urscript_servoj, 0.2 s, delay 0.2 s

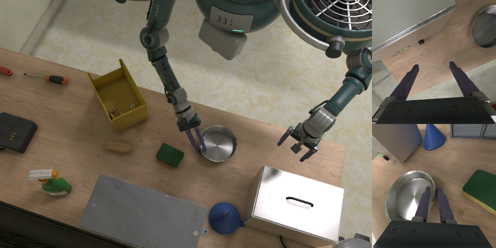R joints 27 17 -76 57 22 -4 -135, 370 5 31, 51 58 -64, 46 -81 -36, 19. L joints 34 64 -52 97 -112 73 6, 325 312 157, 8 -7 -99, -35 -94 4, 80. Torso joints 728. Camera 800 71 1250, -39 -11 -92, -30 95 1
servoj([0.4734, 0.2976, -1.3314, 1.0009, 0.3855, -0.0720, -2.3525]) # right
rq_move(194) # right
servoj([0.5995, 1.1129, -0.9006, 1.6862, -1.9513, 1.2773, 0.1091]) # left
rq_move(0) # left
set_torso([0.728])

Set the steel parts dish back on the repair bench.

servoj([0.4491, 0.4742, -1.2716, 1.3289, 0.3660, -0.2350, -2.3303]) # right
rq_move(66) # right
